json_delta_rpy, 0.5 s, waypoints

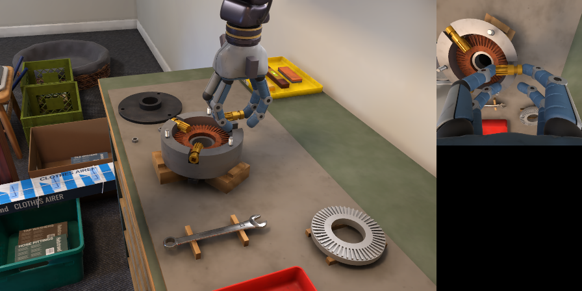R 884 194 123, -1 0 -100, 100 0 -1, 40, tips 19 -28 147, 18 28 147, -18 23 145, -18 -23 146. Base. Camera 617 -377 483, 31 77 -56, 94 -35 4

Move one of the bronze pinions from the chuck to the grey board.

{"arm": {"position": {"x": 70.2, "y": 16.4, "z": -20.0}, "rotation": {"roll": 0.0, "pitch": 0.2, "yaw": 0.0}, "grip": 0.20, "thumb": {"thumb_x": 0.0, "thumb_y": 4.8, "thumb_z": -1.0}, "index": {"index_x": 0.0, "index_y": -6.4, "index_z": -1.5}, "middle": {"middle_x": 0.0, "middle_y": -0.4, "middle_z": -0.1}, "ring": {"ring_x": 0.0, "ring_y": 0.4, "ring_z": -0.1}}}
